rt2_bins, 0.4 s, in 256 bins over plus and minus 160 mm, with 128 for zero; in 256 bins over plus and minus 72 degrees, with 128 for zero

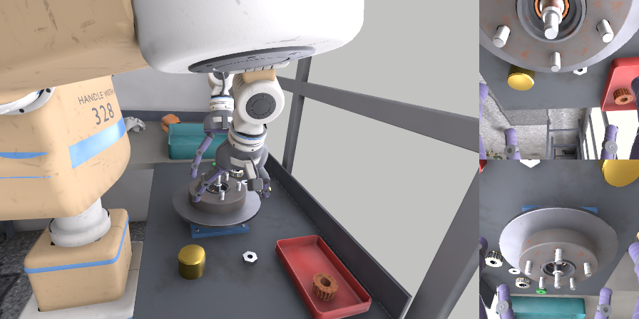R 344 -146 168, 0 39 -92, -100 0 0, 126, tips 0 -74 146, 0 73 147. L 346 -36 168, 0 -39 -92, 100 0 0, 126, tips 0 74 146, 0 -74 147. Base. Camera 233 -570 427, 25 89 -38, 97 -24 8

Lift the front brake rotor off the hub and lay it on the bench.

0 128 126 128 128 128 128 1 128 128 128 128 128 128 128 126 128 128 128 128 0 128 128 128 128 128 128 127 136 128
